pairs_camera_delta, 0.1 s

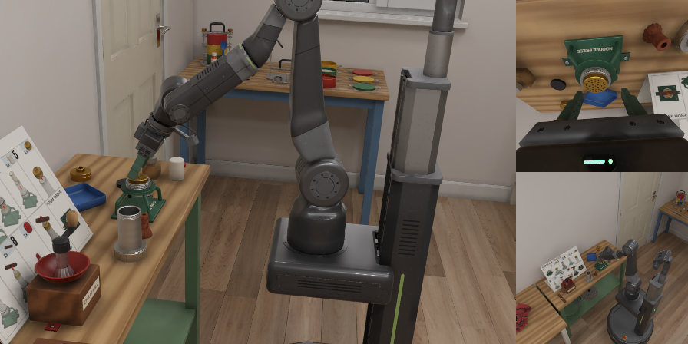R -302 -9 1557, -49 77 40, -12 39 -91, 69. Base. Camera 737, 5 -92 -39

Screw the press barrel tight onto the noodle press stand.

position x=+3 y=+4 z=-46 rotation rx=+2.3 ry=-6.7 rz=-5.8 grip=+6 | base forward=+0 left=+0 turn_left=+0.0
